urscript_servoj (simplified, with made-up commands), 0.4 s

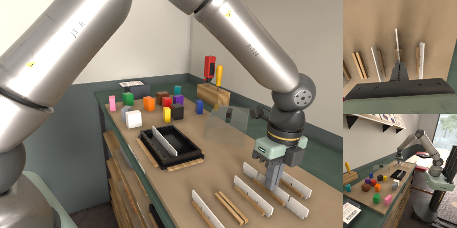R joints 11 38 -24 98 21 48 -115, 511 -259 46, 0 0 -100, 94 -34 0, 2. Torso joints 510. Base. Camera 37 -386 401, 66 64 -39, 70 -71 1
servoj([0.1900, 0.6705, -0.4270, 1.7191, 0.3592, 0.8298, -2.0087])
rq_move(251)
set_torso([0.510])
set_base([0.000, 0.000, 0.0000])

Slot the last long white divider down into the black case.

servoj([0.1475, 0.5992, -0.4651, 1.7122, 0.3293, 0.9055, -1.9071])
rq_move(255)
set_base([0.000, 0.000, 0.0001])
